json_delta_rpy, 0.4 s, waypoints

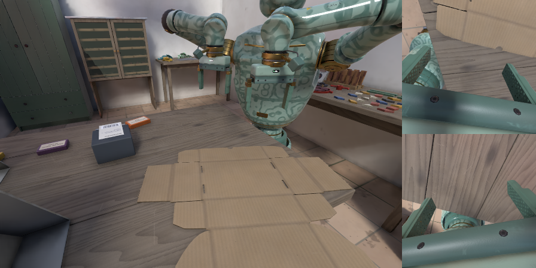R 435 -135 177, 0 -1 -100, 1 -100 1, 110. L 507 100 170, 0 -1 -100, 62 -78 0, 110. Base. Camera 1064 240 365, -72 -50 -48, -57 82 -1

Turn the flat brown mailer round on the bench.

{"right": {"position": {"x": 0.8, "y": -0.1, "z": -1.0}, "rotation": {"roll": 0.0, "pitch": 0.1, "yaw": 0.0}}, "left": {"position": {"x": 116.5, "y": 43.6, "z": -94.4}, "rotation": {"roll": 3.0, "pitch": -3.4, "yaw": -0.6}}, "base": {"forward": 0.1, "left": 0.0, "turn_left": 0.0}}
